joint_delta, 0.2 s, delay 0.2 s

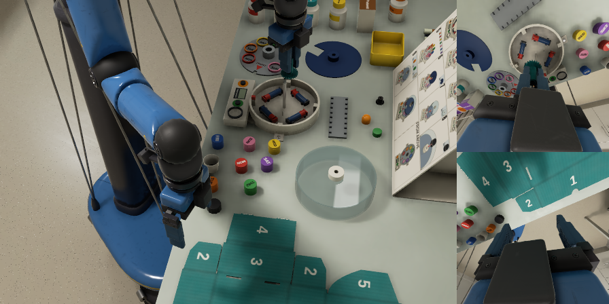R joints 34 8 102 0 -110 -34, 411 -442 144, 0 0 -100, 0 -100 0, 94. L joints -27 4 108 0 -112 5, 409 47 150, 0 1 -100, -38 -93 -1, 15. Torso joints 833. Base. Camera 830 -1006 1113, -33 58 -75, 89 45 -5

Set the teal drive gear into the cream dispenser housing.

L485490503504511521494 B500500500
